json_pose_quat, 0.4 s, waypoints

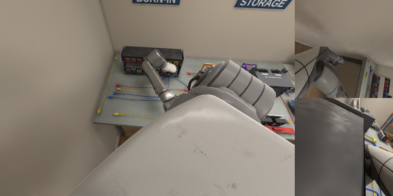R 413 -625 56, 11 -17 -98, -81 -59 1, 6, tips 16 34 134, 17 65 136, 7 48 67, -11 46 60. L 206 227 51, 33 -93 15, -67 -11 74, 104, tips 9 10 133, 25 -112 135, 6 -113 135, -11 -113 131. Base. Head -47 59. Camera 99 -50 751, 36 -38 -85, -73 -69 0
{"right": {"position": [0.413, -0.625, 0.056], "rotation": [0.051, 0.887, -0.449, 0.090], "gripper": 0.006, "thumb": [0.016, 0.034, 0.134], "index": [0.017, 0.065, 0.136], "middle": [0.007, 0.048, 0.067], "ring": [-0.011, 0.046, 0.060]}, "left": {"position": [0.206, 0.227, 0.051], "rotation": [0.654, 0.638, -0.126, 0.385], "gripper": 0.104, "thumb": [0.009, 0.010, 0.133], "index": [0.025, -0.112, 0.135], "middle": [0.006, -0.113, 0.135], "ring": [-0.011, -0.113, 0.131]}, "base": [0.000, 0.000, 0.000], "head": [-0.814, 1.022]}

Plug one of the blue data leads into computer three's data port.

{"right": {"position": [0.409, -0.621, 0.065], "gripper": 0.012, "thumb": [0.015, 0.031, 0.134], "index": [0.016, 0.070, 0.135], "middle": [0.007, 0.047, 0.071], "ring": [-0.011, 0.045, 0.065]}}
